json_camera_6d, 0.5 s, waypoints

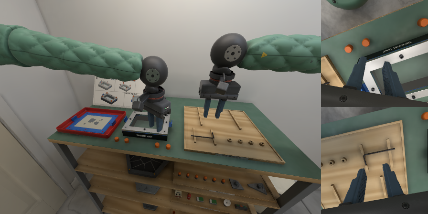R 188 26 429, 1 86 51, -99 -7 14, 30. L -20 74 453, 1 86 51, -73 -35 59, 30. Base. Camera 378, 0 -86 -51
{"right": {"position": [0.188, 0.026, 0.429], "rotation": [-0.152, 0.508, -0.848, -0.988, -0.069, 0.136], "gripper": 0.030}, "left": {"position": [-0.020, 0.074, 0.453], "rotation": [-0.687, 0.379, -0.620, -0.726, -0.349, 0.592], "gripper": 0.030}, "base": [0.000, 0.000, 0.000]}

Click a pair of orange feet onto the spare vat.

{"right": {"position": [0.036, 0.096, 0.426], "rotation": [-0.152, 0.507, -0.849, -0.988, -0.074, 0.133], "gripper": 0.030}, "left": {"position": [-0.144, 0.088, 0.455], "rotation": [-0.160, 0.508, -0.846, -0.987, -0.083, 0.137], "gripper": 0.030}, "base": [0.000, 0.000, 0.000]}
